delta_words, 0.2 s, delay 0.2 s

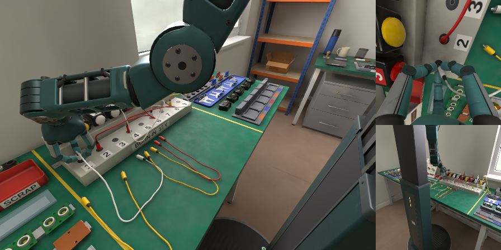R -318 367 363, -9 99 11, 57 14 -81, 10, tips 0 -12 151, 13 7 152, -12 7 152. Base. Camera 442, 1 58 82, 100 -2 0

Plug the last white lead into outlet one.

R left 2 away 3 tipnear 6 cw 14 tipright 4 close 10t500500500i495497498m505497498 B500500500
